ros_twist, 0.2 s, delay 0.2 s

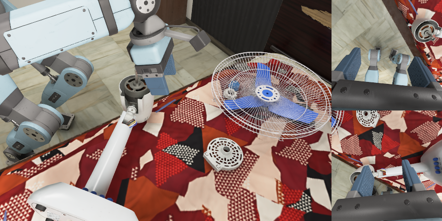R 730 -297 375, 27 -3 -96, -4 -100 2, 57. L 604 106 434, 0 0 -100, 0 -100 0, 94. Camera 809 -683 729, -12 64 -76, 98 20 2

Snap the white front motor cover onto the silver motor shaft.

right_twist: {linear: {x: 0.206, y: 0.107, z: -0.046}, angular: {x: -0.08, y: -0.50, z: -0.02}}
right_gripper: {position: 0.057}
left_twist: {linear: {x: 0.000, y: 0.000, z: 0.000}, angular: {x: 0.00, y: 0.00, z: 0.00}}
left_gripper: {position: 0.094}
